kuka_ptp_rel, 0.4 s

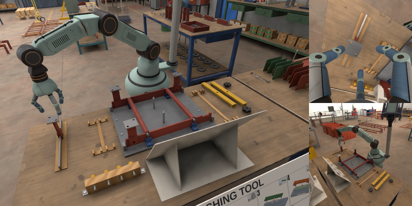R joints 65 45 57 6 75 -152, 270 -576 185, -2 0 -100, 8 100 0, 85, tips 0 -51 147, 44 25 147, -44 25 147. Torso joints 279. Base. Camera 1073 -369 676, -76 27 -58, 36 93 -4

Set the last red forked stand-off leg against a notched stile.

PTP_REL {A1 0.14, A2 3.52, A3 -4.35, A4 0.31, A5 0.86, A6 -3.57}
GRIP(85.5)
